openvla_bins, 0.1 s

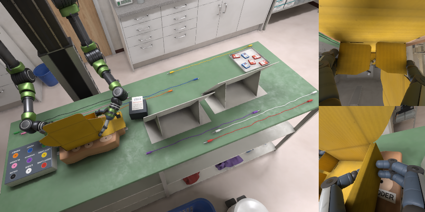R -559 217 1090, 75 66 -4, -66 75 -5, 14, tips 0 -13 126, 12 17 127, -12 19 127. L -381 112 1138, -75 61 26, 35 69 -63, 126, tips 0 85 138, 12 -81 142, -12 -81 142. Base. Camera 1078, -9 -58 -81

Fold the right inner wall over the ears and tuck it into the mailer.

128 128 128 128 128 127 0 128 129 128 128 128 128 128 127 128 128 128 128 128 128 128 255 128 128 128 128 128 128 128 128 128 128 128 128
